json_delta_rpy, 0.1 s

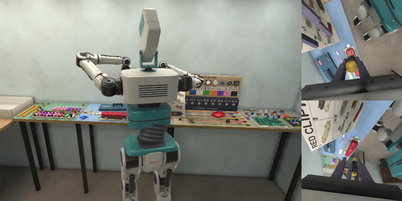R 389 -18 254, 0 68 -73, -100 0 0, 44. L 365 105 224, 0 1 -100, -89 46 1, 35. Base. Camera -1049 264 712, 91 -23 -35, -24 -97 2

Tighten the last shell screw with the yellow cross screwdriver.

{"left": {"position": {"x": 0.8, "y": -0.5, "z": 0.0}, "rotation": {"roll": -0.4, "pitch": -0.1, "yaw": -8.6}, "grip": 0.01}}
